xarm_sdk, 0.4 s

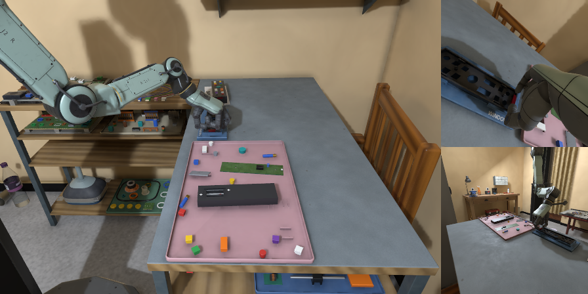R 602 313 829, 1 1 -100, 95 -32 1, 19, tips 22 29 129, 23 83 131, 8 52 86, -14 48 77. Camera 433 -659 1359, 17 84 -52, 98 -22 -3
arm.set_servo_cartesian([602.1, 312.7, 829.2, 179.5, -0.9, 71.4])
arm.set_gripper_position(141)
arm.move_thumb(22.2, 29.4, 128.8)
arm.move_index(22.5, 83.2, 131.1)
arm.move_middle(8.0, 52.1, 86.3)
arm.move_ring(-13.6, 48.4, 76.9)

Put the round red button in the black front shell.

arm.set_servo_cartesian([601.8, 308.4, 835.0, 179.5, -0.9, 71.4])
arm.set_gripper_position(115)
arm.move_thumb(22.1, 33.8, 128.8)
arm.move_index(22.9, 80.4, 130.2)
arm.move_middle(8.0, 52.1, 89.2)
arm.move_ring(-13.7, 48.4, 79.9)
